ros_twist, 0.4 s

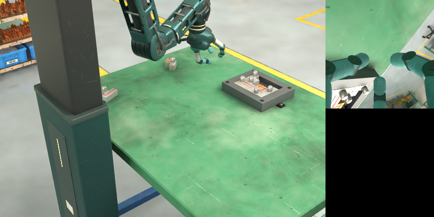R 506 102 99, 62 6 -78, 78 4 62, 35, tips 0 -26 153, 22 13 153, -22 13 153. Base. Camera -535 -999 806, 50 69 -53, 80 -60 -2

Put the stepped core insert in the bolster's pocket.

twist: {linear: {x: -0.034, y: 0.128, z: -0.006}, angular: {x: -0.65, y: 0.00, z: 1.56}}
gripper: {position: 0.035}
thumb: {thumb_x: 0.000, thumb_y: 0.000, thumb_z: 0.000}
index: {index_x: 0.000, index_y: 0.000, index_z: 0.000}
middle: {middle_x: 0.000, middle_y: 0.000, middle_z: 0.000}
cmd_vel: {linear: {x: 0.000, y: 0.000}, angular: {z: 0.000}}
